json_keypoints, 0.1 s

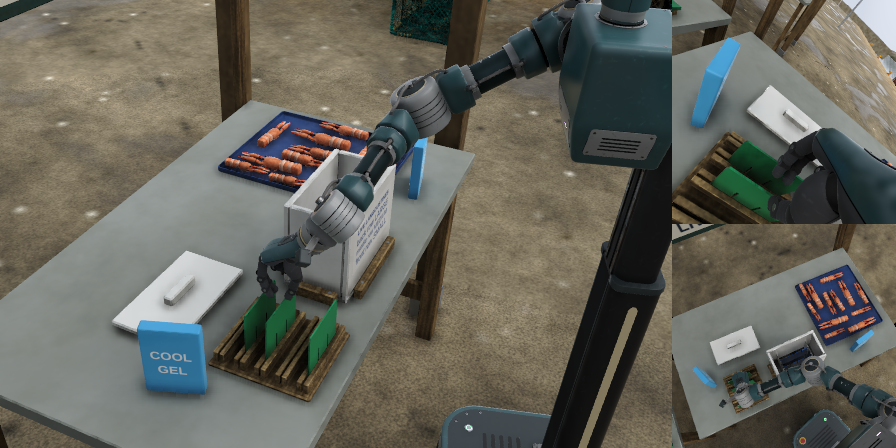R 580 163 155, -1 1 -100, 96 -26 -1, 18, tips 15 30 124, 23 63 126, 7 63 126, -10 40 66, -22 39 60. Base. Camera 374 1191 1063, 8 -81 -58, -99 -13 4
{"arm": {"points": [580.6, 162.6, 275.1, 561.7, 168.3, 155.2, 598.3, 158.3, 155.0], "thumb": [14.7, 30.1, 124.2], "index": [23.5, 63.2, 125.5], "middle": [6.6, 63.0, 125.5], "ring": [-9.6, 40.1, 65.9], "little": [-21.5, 39.3, 59.8]}, "base": [0.0, 0.0, 0.000]}

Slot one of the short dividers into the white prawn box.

{"arm": {"points": [581.2, 163.1, 259.6, 562.0, 169.1, 139.7, 598.9, 158.7, 139.4], "thumb": [14.7, 30.9, 124.2], "ring": [-9.7, 40.2, 65.4], "little": [-21.4, 39.3, 59.9]}}
